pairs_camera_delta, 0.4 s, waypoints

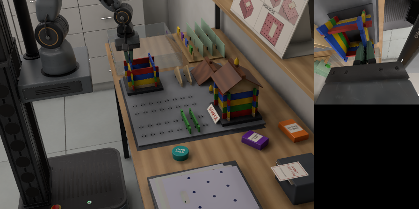R -114 -187 1707, 8 84 53, -98 17 -13, 5. Base. Camera 890, -7 -84 -53

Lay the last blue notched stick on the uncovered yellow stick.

position x=-3 y=+3 z=+8 rotation rx=+0.3 ry=-0.1 rz=+0.1 grip=-5 | base forward=+0 left=+0 turn_left=+0.0
